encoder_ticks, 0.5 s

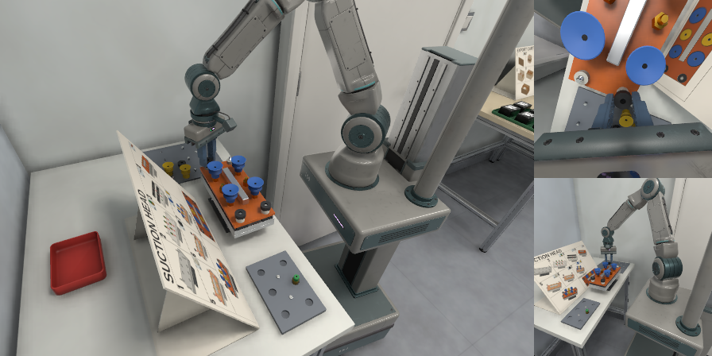R joints 46 25 39 117 -22 46 -123, 481 -108 115, 0 0 -100, 78 62 0, 25. Torso joints 526. Base. Camera 586 590 621, -30 -72 -63, -94 33 7
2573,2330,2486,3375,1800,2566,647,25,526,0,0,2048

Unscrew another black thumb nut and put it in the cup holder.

2517,2339,2345,3283,1885,2609,1066,0,526,0,0,2048
